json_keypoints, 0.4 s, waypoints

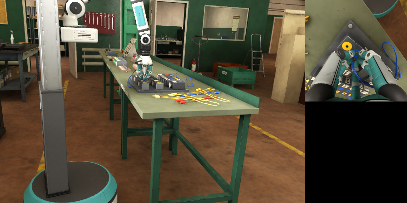R 490 -39 953, 3 8 -100, 37 93 8, 5, tips 0 -18 148, 14 -5 148, 6 4 145, -6 4 145, -13 -6 148. Base. Camera -197 -1622 1259, 42 87 -26, 91 -42 4
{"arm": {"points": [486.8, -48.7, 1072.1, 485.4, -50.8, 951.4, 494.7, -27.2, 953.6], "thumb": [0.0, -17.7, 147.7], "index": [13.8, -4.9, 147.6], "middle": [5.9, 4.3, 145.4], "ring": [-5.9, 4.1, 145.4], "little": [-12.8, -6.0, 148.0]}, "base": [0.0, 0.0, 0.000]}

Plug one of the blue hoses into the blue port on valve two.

{"arm": {"points": [485.1, -47.7, 1065.7, 484.5, -47.3, 945.3, 491.8, -28.7, 947.0], "thumb": [0.0, -3.9, 141.4], "index": [8.9, -2.3, 145.0], "middle": [0.3, 9.3, 147.2], "ring": [-0.7, 10.1, 147.0], "little": [-6.1, -3.3, 144.7]}}
